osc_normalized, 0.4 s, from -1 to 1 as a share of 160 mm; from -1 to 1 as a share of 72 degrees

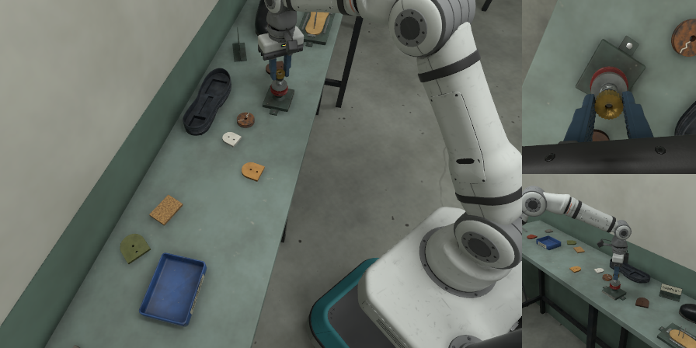R 700 0 102, -1 -1 -100, 29 96 -1, 29. Camera 105 509 736, 46 -33 -82, -60 -80 -1

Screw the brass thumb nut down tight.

[0.000, -0.003, -0.004, -0.001, -0.008, -0.625, 0.65]
